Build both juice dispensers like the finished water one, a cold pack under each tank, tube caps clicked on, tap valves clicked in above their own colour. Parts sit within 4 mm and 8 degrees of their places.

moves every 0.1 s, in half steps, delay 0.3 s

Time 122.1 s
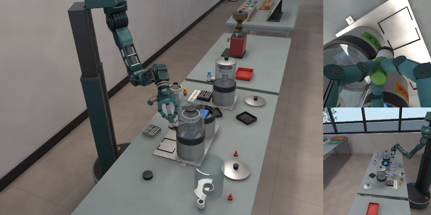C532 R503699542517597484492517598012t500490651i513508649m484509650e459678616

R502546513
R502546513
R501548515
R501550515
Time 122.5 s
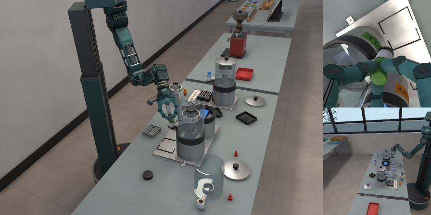C532 R503699543517597483492518598012t500491650i513507649m484509650e459678617

hold
hold
R503532505503500501500
R504524498500500500500
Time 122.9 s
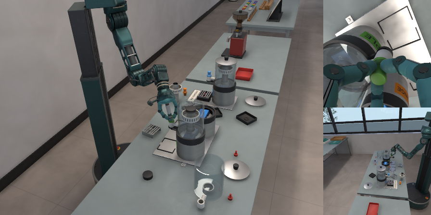C532 R503700543517597483493518598012t500490650i512507649m484509650e459678617

R504522498
hold
hold
R504516498t500514492i482489489m519489489
R504510498t500499500i499500500m501500500
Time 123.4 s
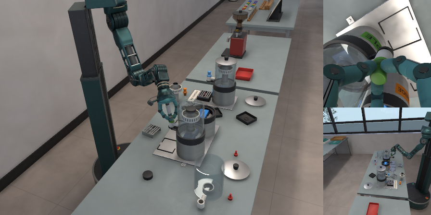C532 R503700543517597482493519598012t500490651i513507649m484509650e459678617

R502508499i501500500m499500500
R501502502t500499500i501501500
R497480504t500499500i501501500m499500500
R489458505t500498500i502501500m499501500
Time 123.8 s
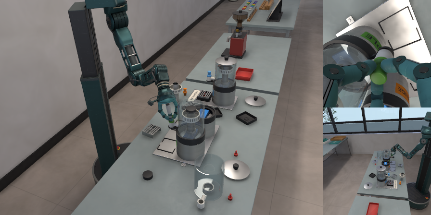C532 R503700543517597483493518598015t500489651i514508650m482510651e459678617

R478450509t500489500i507504501m494504500
R466462517t500487500i508505502m493504500
R464476518t500491501i505503502m495503501
R471486514m499500501
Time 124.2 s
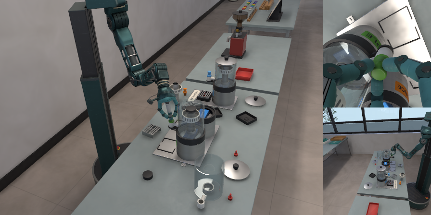C532 R502695543517597483493518598020t500486651i516509650m480511651e459678616

R484494508500500500500i500500501m502499501
Rm503498501
R500500500
hold
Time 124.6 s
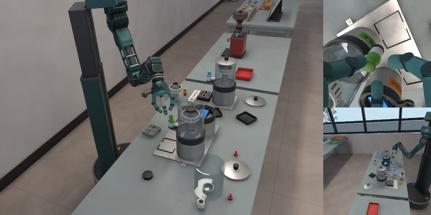C532 R495690547517597483493519598036t500475652i522513652m475514652e456679617

R502500504
R512496523501498502500
R526488547499494503500
R544484574500490504500
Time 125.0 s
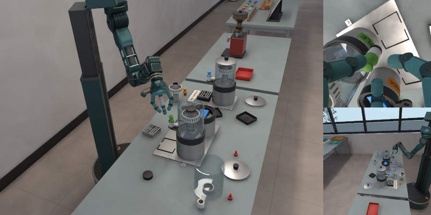C532 R495690547517597483493519598035t500475652i522513652m477513653e456679617

R556486588501488506500
R567492592503486505500
R575500585504484507500
R582508577506484508500
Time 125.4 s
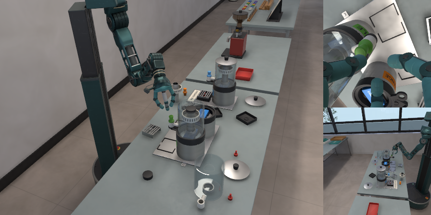C532 R502688557516597484488518598035t500475652i522513652m478513653e460680622

R590512571506482508500
R590514562505482506500
R584514556505484506500
R570512545504488504500
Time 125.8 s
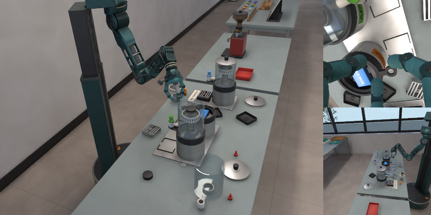C532 R519688576512599488474514596035t500475652i522513652m478513653e468679628

R553510534504490503500
R531506518
hold
R500500500500500500500
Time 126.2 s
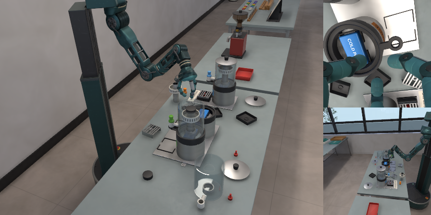C532 R533691586509599492466511593035t500475652i522513652m478513653e476676631

hold
B501500500
B506500495
B516500486
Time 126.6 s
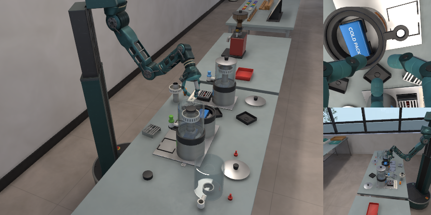C532 R536691587509599493464510593035t500475652i522513652m478513653e477675631

B528499472
R506504499 B540498456
B550497445
R504504496 B558496440
